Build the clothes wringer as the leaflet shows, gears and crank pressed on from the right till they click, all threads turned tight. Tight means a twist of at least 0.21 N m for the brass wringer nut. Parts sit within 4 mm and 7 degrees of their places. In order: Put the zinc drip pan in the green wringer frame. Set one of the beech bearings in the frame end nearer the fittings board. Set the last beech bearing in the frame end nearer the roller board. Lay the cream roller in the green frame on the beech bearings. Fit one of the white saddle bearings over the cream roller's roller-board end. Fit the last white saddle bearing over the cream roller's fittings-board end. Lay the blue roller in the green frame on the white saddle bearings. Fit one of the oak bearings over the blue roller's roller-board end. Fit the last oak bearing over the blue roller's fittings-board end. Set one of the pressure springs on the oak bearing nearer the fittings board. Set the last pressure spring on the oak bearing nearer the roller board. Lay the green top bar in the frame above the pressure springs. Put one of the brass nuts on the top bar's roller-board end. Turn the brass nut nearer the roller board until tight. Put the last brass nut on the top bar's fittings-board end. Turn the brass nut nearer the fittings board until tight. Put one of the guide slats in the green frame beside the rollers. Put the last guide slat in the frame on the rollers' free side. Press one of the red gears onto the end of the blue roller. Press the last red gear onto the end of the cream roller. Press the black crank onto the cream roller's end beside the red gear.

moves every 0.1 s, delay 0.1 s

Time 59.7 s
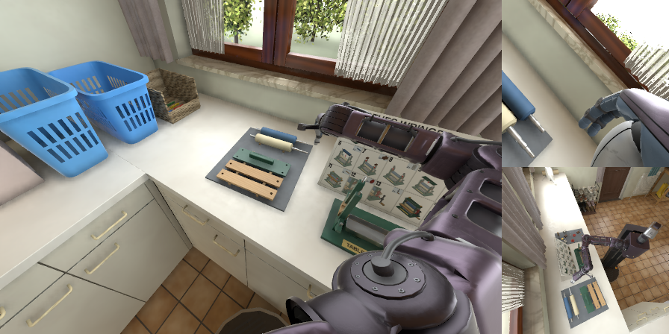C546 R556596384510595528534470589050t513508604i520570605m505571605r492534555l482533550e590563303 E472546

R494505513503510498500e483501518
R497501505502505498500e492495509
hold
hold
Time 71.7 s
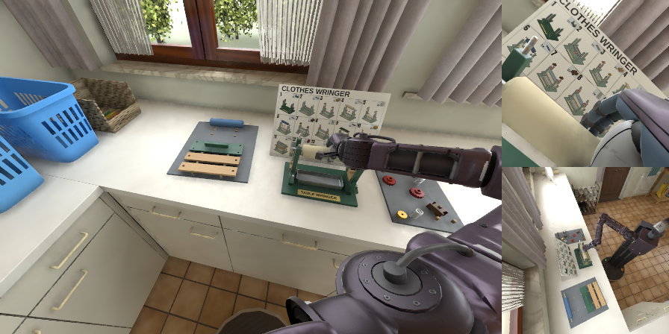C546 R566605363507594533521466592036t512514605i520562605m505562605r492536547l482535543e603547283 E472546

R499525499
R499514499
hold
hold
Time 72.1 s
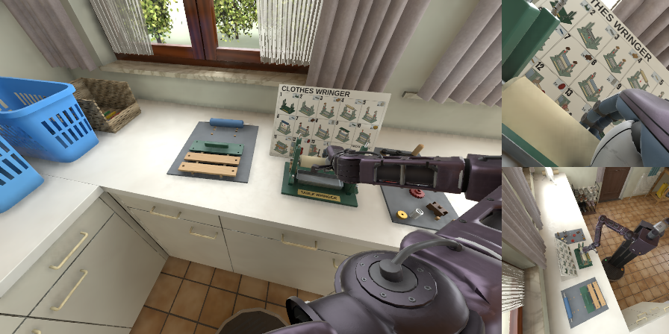C546 R565614363507594533521466592036t512514605i520562605m506562606r492536547l482535543e602549285 E472546

hold
hold
R499498499
R499500499500501500500
R500502499500502500500
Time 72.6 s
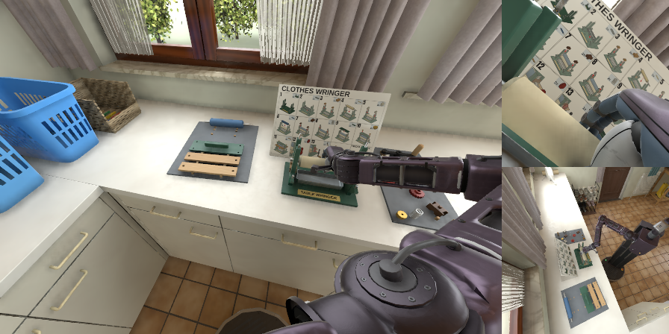C546 R566614363507594533521466592036t512514605i520562605m506562606r492536547l482535543e602549285 E472546

R500503499
R499504499
R499504499
R499503499
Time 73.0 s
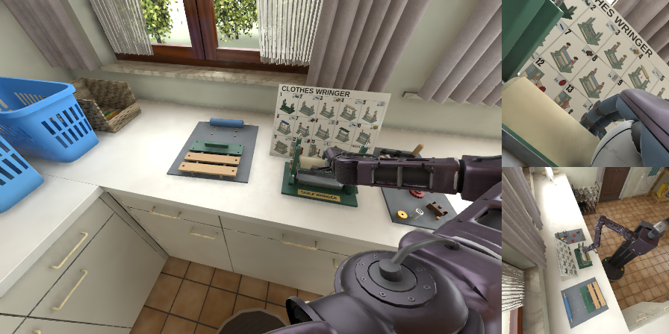C546 R566616363508594533522466591036t512514605i520562605m506562606r492536547l482535543e601550286 E472546

R499503499
R499503499t503527492i499488497
R499503499
R499503499
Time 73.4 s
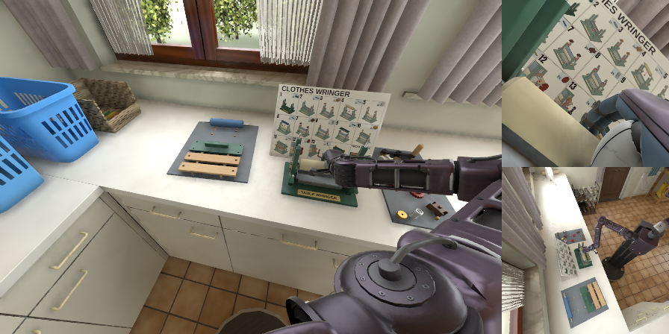C546 R566618363508594533523466591036t513514605i521562605m506562606r492536547l482535543e601551287 E472546

R498503499t503528492
R498503498
R499501498t503529491i498487497
hold
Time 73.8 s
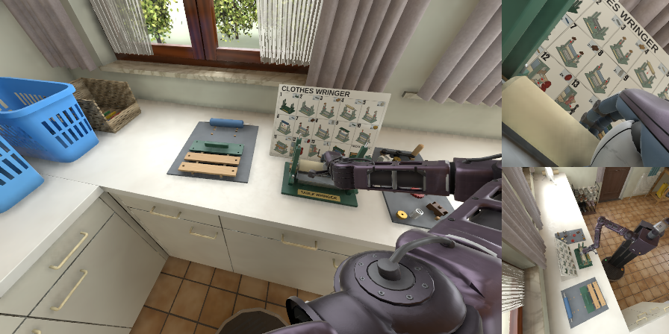C546 R566619363508594533522466591036t513514605i521562605m506562606r492536547l482535543e601552288 E472546

R499500499
Rt503530491i498486497m499485495
hold
R499498499
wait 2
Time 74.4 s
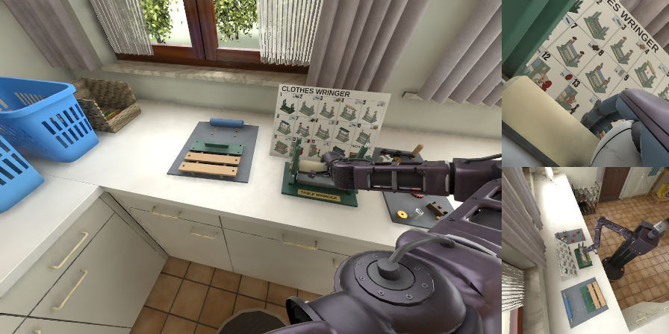C546 R566619363508594533522466592036t513515604i520563605m505563606r492536547l482535543e601551288 E472546

hold
R499498499
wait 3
R499499499t502521495i499490498m499490497
Rt500506499i500497499m500497499
Rt500499500i500501500m500501500
Rt500497500i500503500m500503500
Rt500495500i500505500m500505500
Rt500493500i500509500m500508500r500498502l500499501
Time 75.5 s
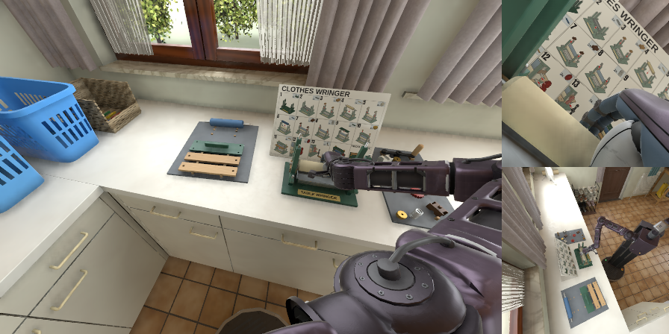C546 R566619363508594533522466591043t513511605i520566605m505566606r492536547l482535543e601551288 E472546

Rt500495500i500505500m500505500r500498505l501498504
Rt500499500r500499504l500499503
R499497500r500500506l500499505
R499486500m500500499l500499503
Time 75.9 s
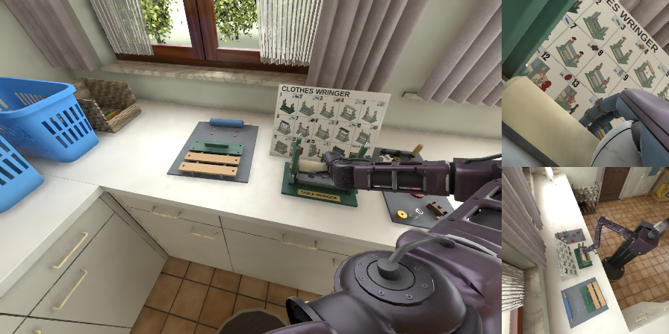C546 R566619363508594533522466591052t513507605i520571605m505571606r492534552l482534546e601551288 E472546

R499471500l501499503
R499455500r500500502
R500444500
R499439500l500500501
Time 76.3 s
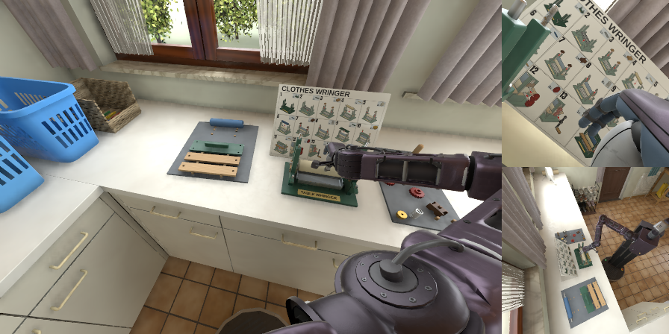C546 R566604363508594533523466591051t513507605i520571605m505571605r492534555l482533549e603546283 E472546

R499442501500501501500t500505500i500495500m500495500
R500452506499504505500
R502463512499509509500t500505500i500495500m500495500
R504480519498515514500t500504500i500496500m500496500
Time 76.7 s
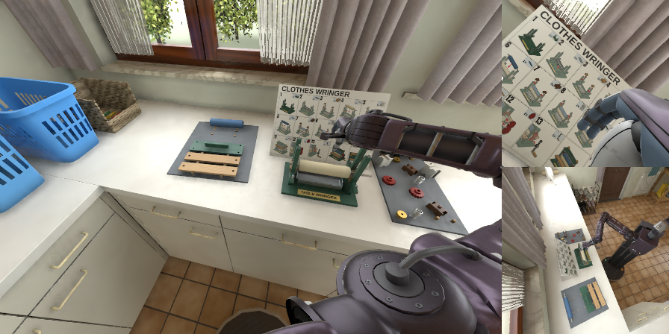C546 R566585365504595532529469590042t513512605i520566605m505566605r492534556l482533550e604543280 E472546

R504493523498519517500t500509499i500495499m500496499r500500499l500500499
R505501526498521520500t500501500i500499500m500500501r500500499l501500500
R506502528498523521500t501513498i499493499m500493499l500500499
R506502527498523520500t500498500i500501500m500500501r500500501l500500501
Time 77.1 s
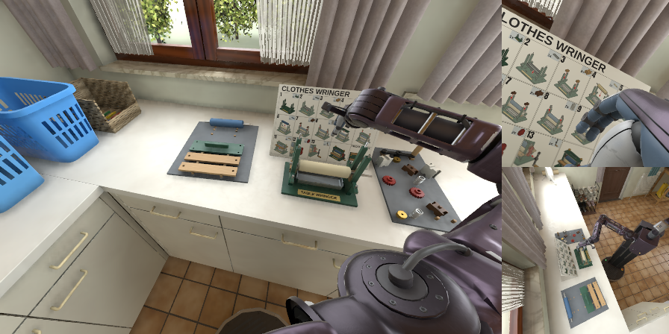C546 R568583375488595530559483579032t513518604i520562605m505563605r492534555l482533550e600549288 E472546

R505502524499521518500m500501500
R504502519499516515500
R502501513499511511500
R501500506500506505500
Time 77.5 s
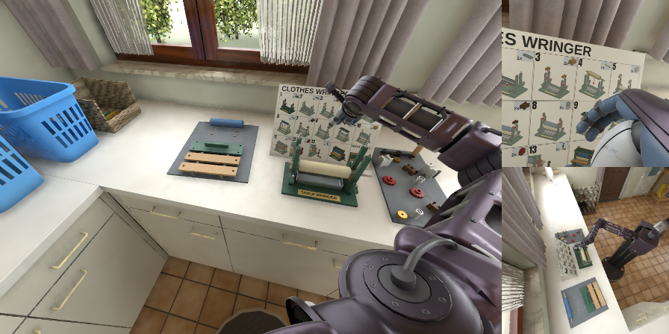C546 R570584383475591532577500563035t513516604i520563605m505564605r492534556l482533551e597553295 E472546

hold
hold
R499499499500500500500
hold
hold
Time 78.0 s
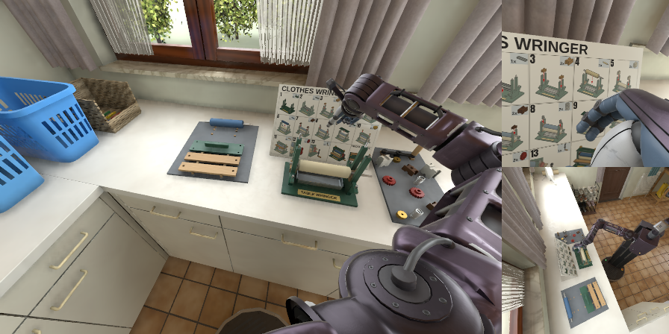C546 R570584384474591533579500561036t513516604i520564605m505564605r492534556l482533551e596553296 E472546

B500497498
B500490491
R500500499 B500480482
B500469473
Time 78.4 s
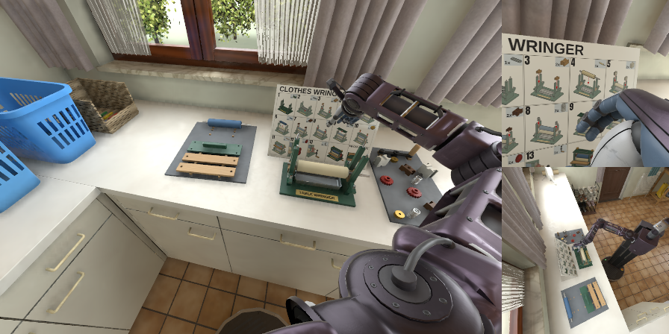C546 R570584384474591533579500561036t513516604i520564605m505564605r492534556l482533551e596553296 E472546

B500461466
B499454460
B499449455
B499445453
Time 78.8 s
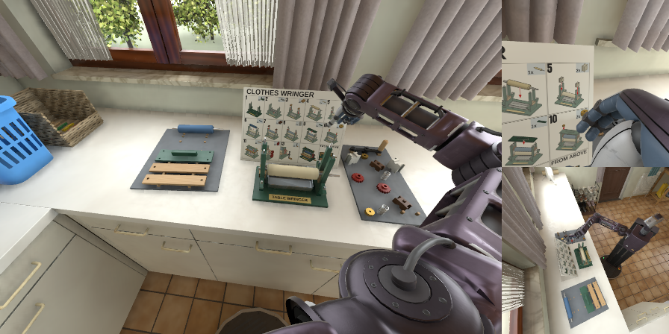C546 R570584384474591532579501561036t513516604i520564605m505564605r492534556l482533551e597553295 E472546

B499444451
B499444452
B499448454
B499452458
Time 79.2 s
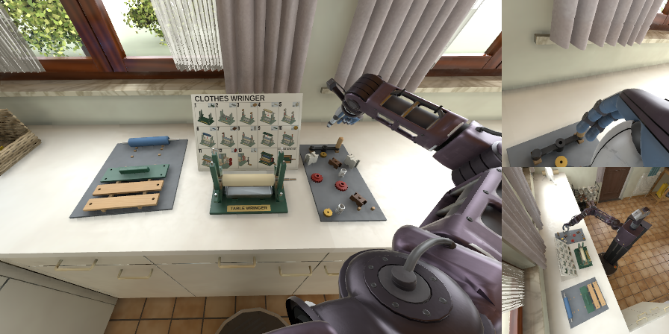C546 R570584383474591532579501561036t513516604i520564605m505564605r492534556l482533551e596553295 E472546

B499459464
B500467471
B500477480
B500488489
